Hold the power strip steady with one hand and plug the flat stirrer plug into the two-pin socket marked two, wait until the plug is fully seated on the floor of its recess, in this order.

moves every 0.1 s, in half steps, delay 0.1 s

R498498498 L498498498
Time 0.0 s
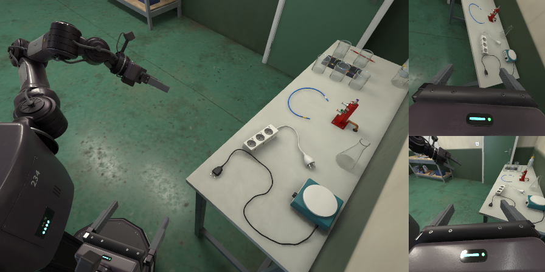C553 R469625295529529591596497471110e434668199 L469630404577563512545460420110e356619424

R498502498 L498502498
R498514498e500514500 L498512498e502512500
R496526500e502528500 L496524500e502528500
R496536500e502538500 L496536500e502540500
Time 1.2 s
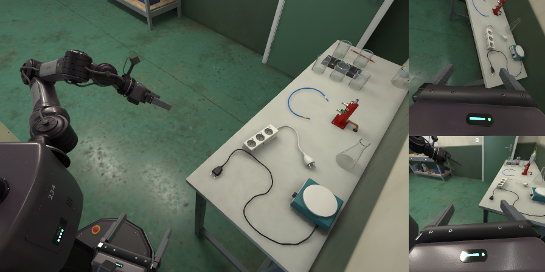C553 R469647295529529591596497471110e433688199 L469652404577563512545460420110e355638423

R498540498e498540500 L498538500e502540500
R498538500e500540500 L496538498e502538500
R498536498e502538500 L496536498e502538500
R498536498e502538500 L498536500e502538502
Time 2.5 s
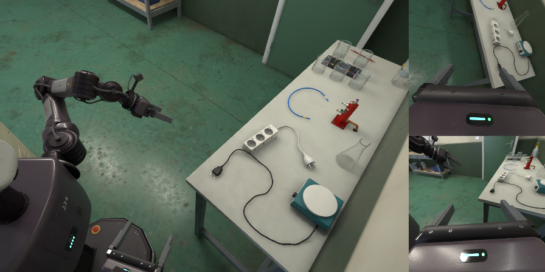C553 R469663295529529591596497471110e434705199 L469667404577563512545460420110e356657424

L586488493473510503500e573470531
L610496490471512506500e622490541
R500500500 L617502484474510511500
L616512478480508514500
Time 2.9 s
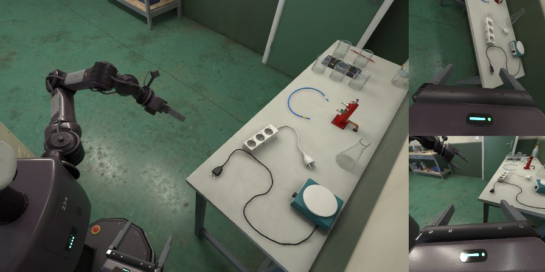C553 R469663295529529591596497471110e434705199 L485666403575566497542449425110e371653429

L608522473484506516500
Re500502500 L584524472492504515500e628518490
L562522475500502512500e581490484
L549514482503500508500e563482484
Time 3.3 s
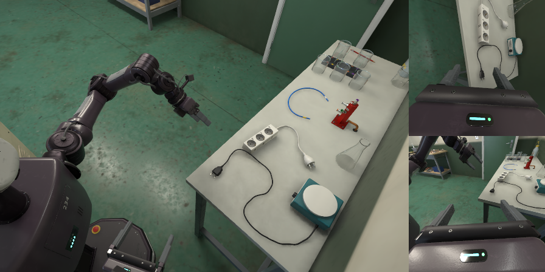C553 R470663296529529591596498471110e434705199 L508671398566573484544445429078e405659432

L551520482503500510500e561480481
L569534476506500515500e580474470
L589548469514500520500e605464451
L597558468524498521500e613450432
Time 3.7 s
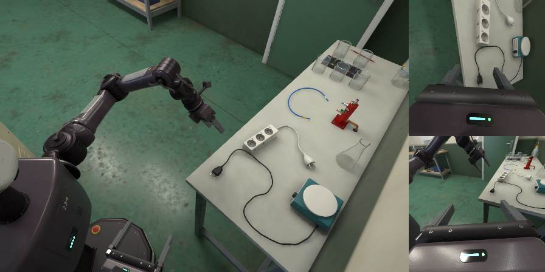C553 R469662295529529591596497471110e434705199 L521677394559579486549451428078e420654427

L598558476534496518500e610436413
L594542492545492514500e598428395
L586522507552490506500e589434382
L569502513548490500500e570458392
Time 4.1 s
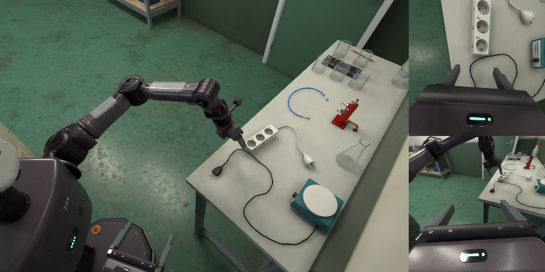C553 R469663295529529591596498471110e434705199 L543689389546588508557477421078e444641409

L549490510539492497500
L525490507523496497500
L506496503
L498498502502500498500
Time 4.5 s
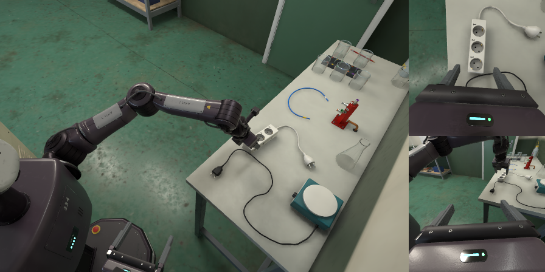C553 R469663295529529591596498471110e434705199 L555689391545582535561500421078e454635391

hold
hold
hold
hold
hold
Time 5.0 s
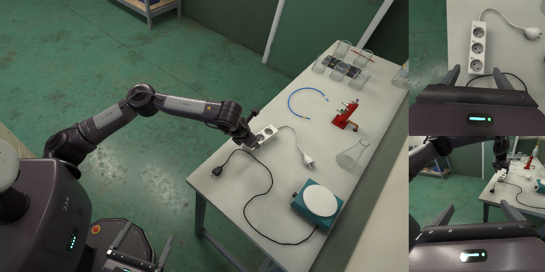C553 R469663295529529591596498471110e434705199 L555689392545582535561500421078e454635391

L494498499
hold
hold
hold
L505524505
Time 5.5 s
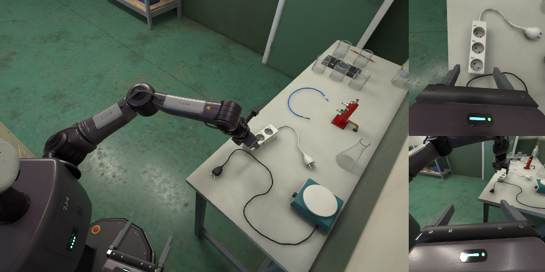C553 R469663295529529591596498471110e434705199 L555689392545582535561500421078e454635392

L511550509
L512558514
L510550513
L507540509
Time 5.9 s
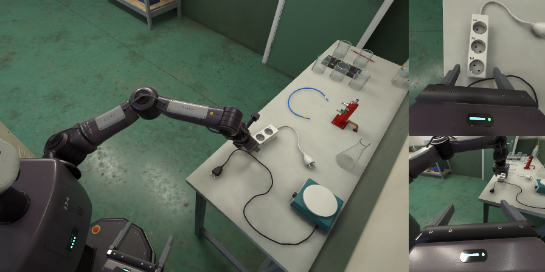C553 R469663295529529591596498471110e434705199 L557699394545582536561500421078e455639392

L505528505
L502514502
hold
hold
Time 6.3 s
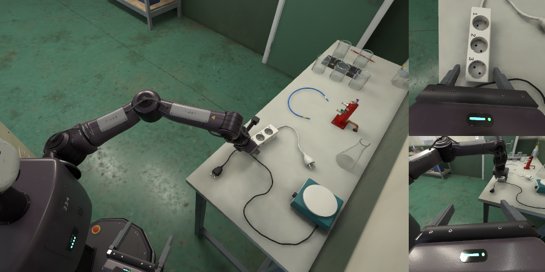C553 R469663295529529591596497471110e434705199 L559704395545582535561500421078e457642392

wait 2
L498500502500500500460
L498500502500500500460
L496498500500500500460
hold
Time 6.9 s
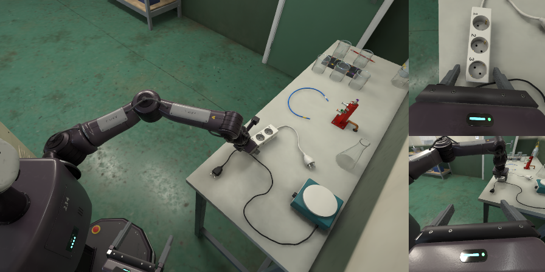C553 R469663295529529591596498471110e434705199 L559704395545582535561500421078e457643392

L498498500
L498498500500500500460
L496500500500500500460
L496500500500500500490
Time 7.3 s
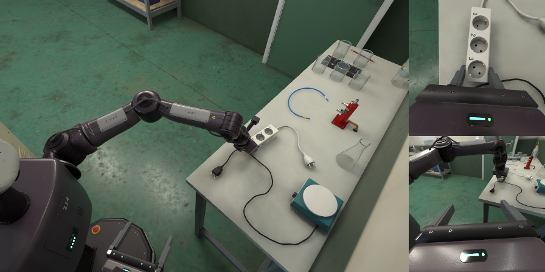C553 R469663295529529591596497471110e434705199 L559704395545582535561500421050e457642392

L498500500500500500490
L498500500500500500490
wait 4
L489500489500494500500
L481500477500488500500
L479500471500488500500
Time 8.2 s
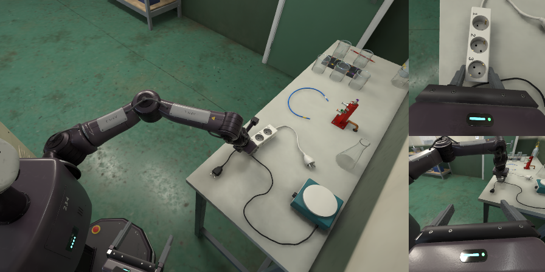C553 R469663295529529591596497471110e434705199 L558704393544582537564500423050e457642391

L479500473500488500500
L481500477500488500500
L484500482500490500500e507492479
L489500489500494500500
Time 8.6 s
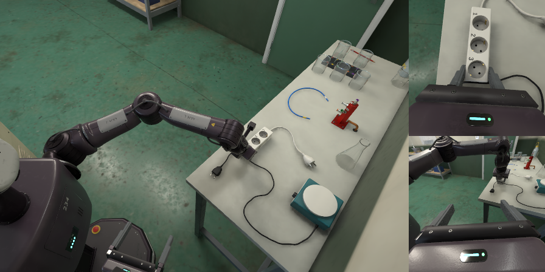C553 R469663295529529591596498471110e434705199 L554704388541582541571500429050e458642389

hold
hold
hold
L498500502500500500528
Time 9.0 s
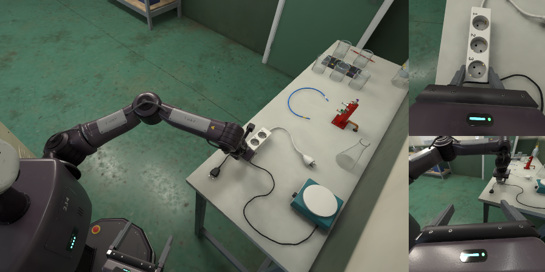C553 R469663295529529591596498471110e434705199 L553704387540582541572500430050e458641387

hold
hold
hold
hold
hold
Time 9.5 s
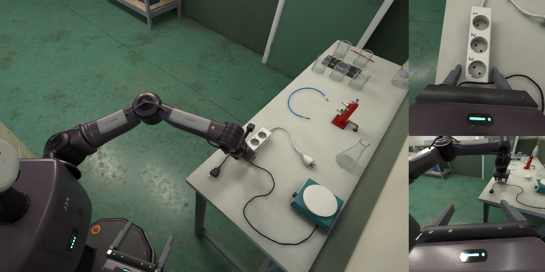C553 R469663295529529591596498471110e434705199 L553704387540582541572500430078e458641387

L496494498
L491472493e499484492
L485446488e494464487
L484430486e490454483
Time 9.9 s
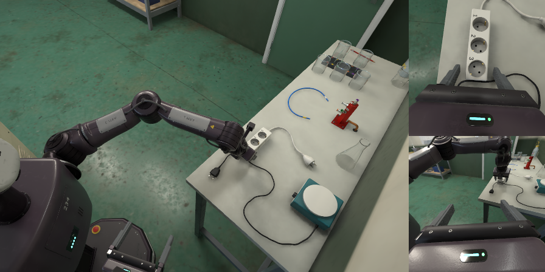C553 R469663295529529591596498471110e434705199 L552701386540582541572500430078e458639387

L484426486e489450476
L487436490e489456474
L489450491e493466477
L493470495e496478481
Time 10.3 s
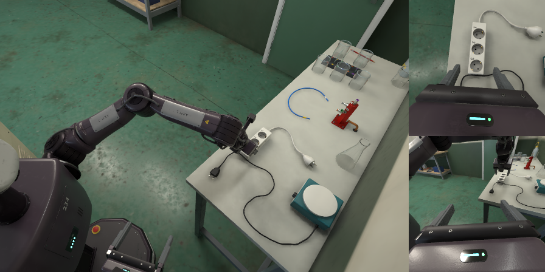C553 R469663295529529591596497471110e434705199 L550686383540582541572500430078e455628384

L496488500e500488486
hold
hold
L496498500
hold
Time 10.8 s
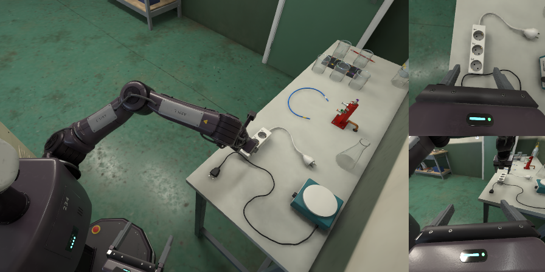C553 R469663295529529591596498471110e434705199 L549684383540582541572500430078e453624382

hold
hold
R520510533491504505460e524458483 L490492503484498500474e489494511
R542520564485508510460e557420481 L480482501468498502500e478486531
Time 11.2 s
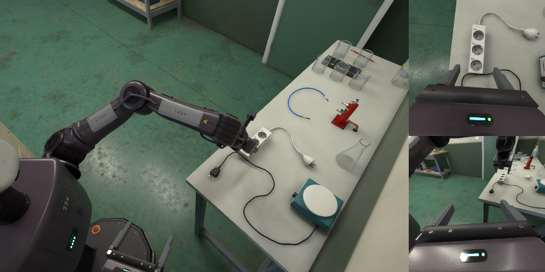C553 R470663296529530591595498470110e434705199 L549683382540583540572499430078e453624382

R553524579480510512460e581418514 L473474503459498503500e472492543
R556524586478510511500e590412538 L472472500457498503500e474498543
R559522588478512513500e587396547 L470470500455498504500e477494535
R561522588478514513460e576390556 L468466500453498508500e478494528
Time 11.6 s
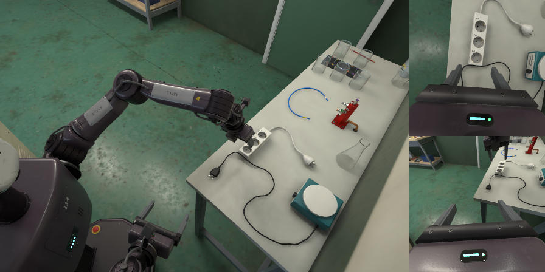C553 R482668314531546583593502464092e450687201 L544678383538592514573480435061e447622391

R562524586476514511472e569402577 L468464498453496508500e481494520
R562526586476514511500e557414592 L468466498454496510500e486496512
R562532586478514511500e544418596 L466468498456496513500e493498507
R560538584478514511500e531428603 L466472498456496513500e495498505
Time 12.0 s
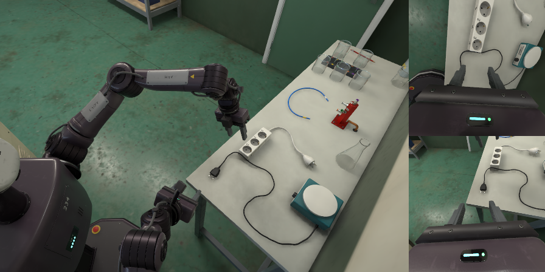C553 R496674333534562570589503454057e465666217 L537671383531593482577464447052e441620397

R557546580479514509500 L468478496456498515500e498498498
R555552577481514510500 L468480496458498515500e503498494
R552556571481514508500 L470486496462498515500e509504495
R545554562483512506500 L472492497466500516500e510508497
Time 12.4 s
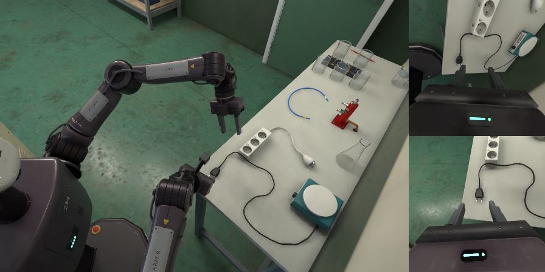C553 R509685351534575556584503445057e471654240 L531666383522585453582458462052e439619399

R534544551487510504500 L476494495472500513500e506506499
R526536537490508503500 L480496496479500509500
R514520520494504501500 L484496496487500506500
R503506506
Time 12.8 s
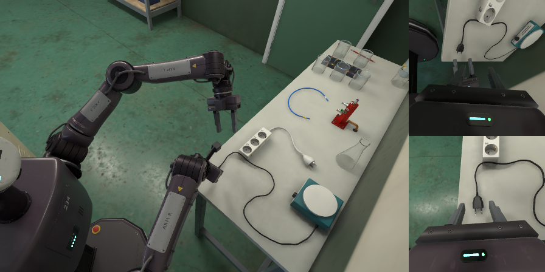C553 R517695362535582546580500440057e469651260 L527665383515576437586458471052e439620400

hold
L497500496
hold
hold
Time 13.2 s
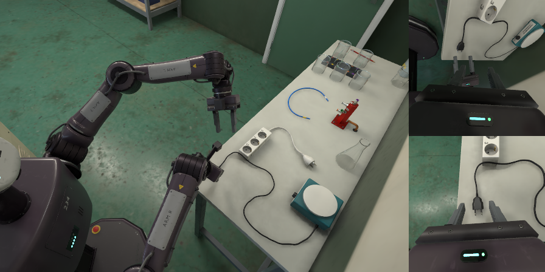C553 R517695362535582546580500439057e468651262 L526665382515576436586459471052e439620400

hold
hold
R497496496 L497498496
R495496495 L497498494
hold
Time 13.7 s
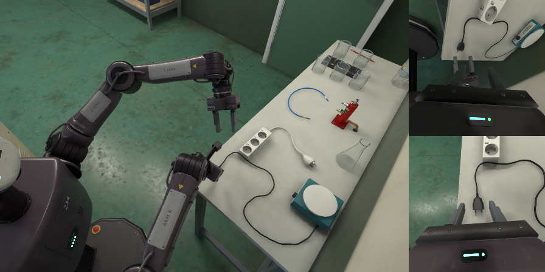C553 R517695362535582546580500439057e468651262 L526665383515576436586459471052e439620400

hold
L496498498
hold
R498508500
R502528502
R505544505
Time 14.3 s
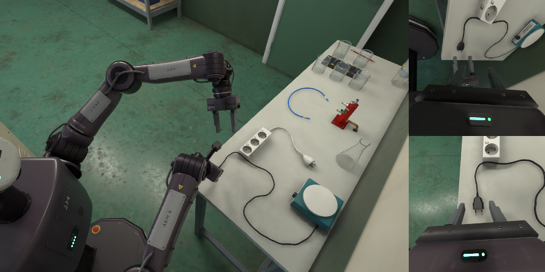C553 R517696362535582546580500439057e469651262 L526665382515576436586459471052e439620400

R505546507500500502500
R503538504
R500528502
R500518500
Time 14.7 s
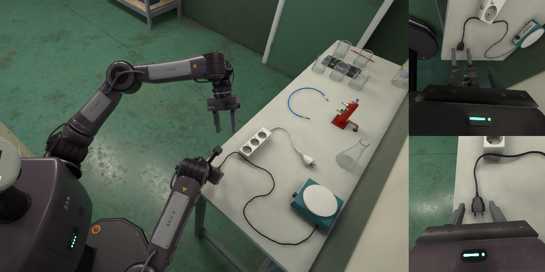C553 R518705364534582545580500439057e469656263 L526665382515576436586459471052e439620400

hold
hold
hold
R499500496500500500460
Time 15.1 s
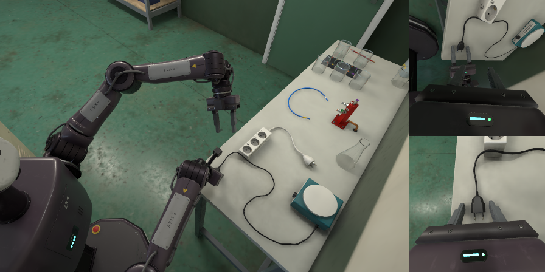C553 R519707364535582546580500440056e469657263 L526665382515576436586459471052e439620400

R499498494500500500460
R499498494500500500460
hold
hold
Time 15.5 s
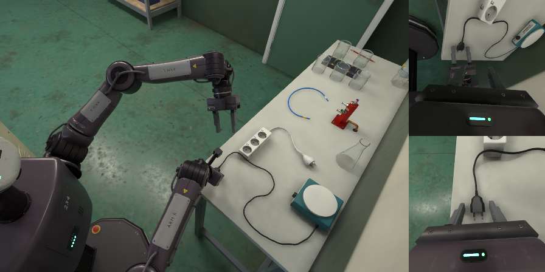C553 R519707364535582546580500440055e469657263 L526665382515576436586459471052e439620400

R496498498500500500460
R496498500500500500465
hold
R498498498
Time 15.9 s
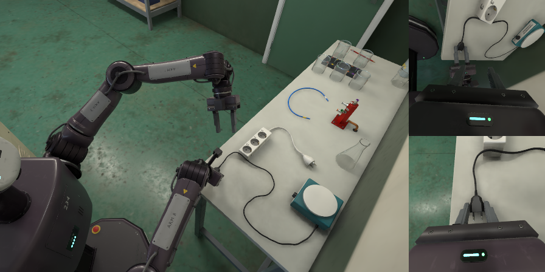C553 R519707364535582545580500440034e469657263 L526665382515576436586459471052e439620400

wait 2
R502456500502496496500
R506414503501490488500
R513394508501478474500
R523396513503468462500
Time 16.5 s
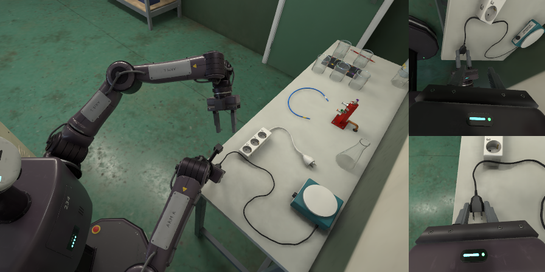C553 R520698364536580547582497442034e468653263 L527665382515576436586459471052e439620400

R527412513503466456500
R527434513502470456500 L499502494
R521460513501476462500 L500518482
R515478508502482472500 L502532470
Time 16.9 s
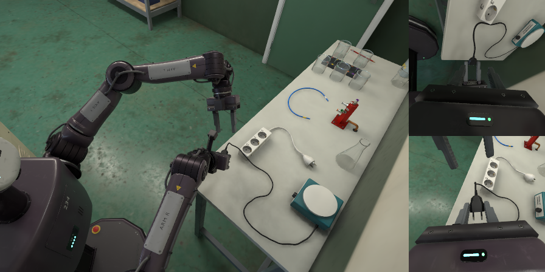C553 R525680368546567558588471463034e468645258 L526665382515576436586459471052e439620400

R508490503502490484500 L504538464
R500496500501496494500 L504536464
L502528470
L499520478
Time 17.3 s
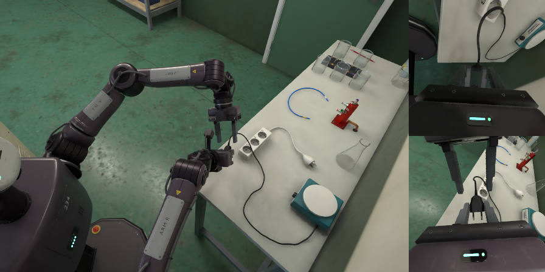C553 R528677369550560563586459471034e469645255 L528673375515576436586459471052e439627405

L498512486
R498498498
L499500496
hold
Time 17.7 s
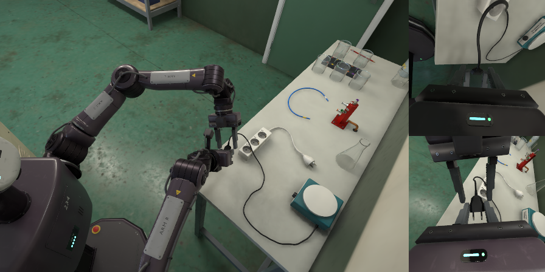C553 R528677369550560563586459471034e469645255 L528676372515576436586459471052e439629407

hold
L496498498500500500460
L496498498500500500460
L496498498500500498460
hold
L496498498500500500460
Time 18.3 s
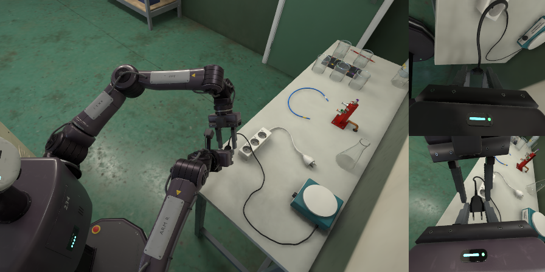C553 R528677369550560563586459471034e469645255 L528676372515576436586458471041e439629407

L497498496500500502460
hold
L496500498500500500500
hold
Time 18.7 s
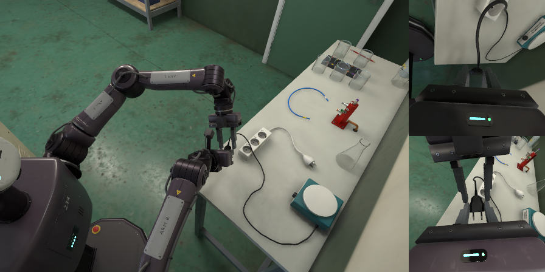C553 R528677369549560563587459471033e469645255 L529676372515576436586459471041e439629407

hold
L496498498
hold
hold
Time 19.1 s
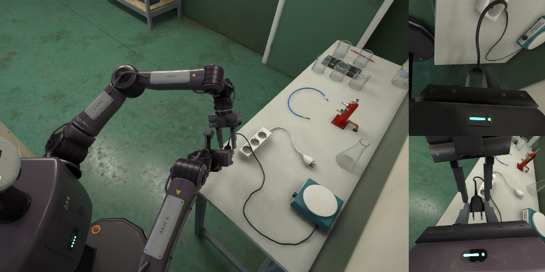C553 R528677369549560563587459471033e469645255 L529676372515576436586458471041e439629407

hold
hold
hold
hold
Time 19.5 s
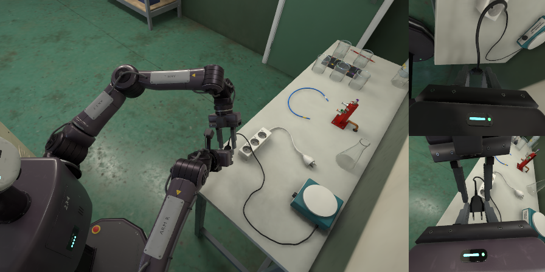C553 R528677369549560563587459471033e469645255 L529676372515576436586458471041e439629407

hold
hold
hold
hold
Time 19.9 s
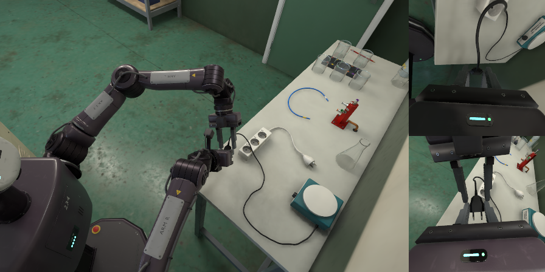C553 R528677369549560563587459471033e469645255 L529676372515576436586458471041e439629407

hold
hold
hold
hold
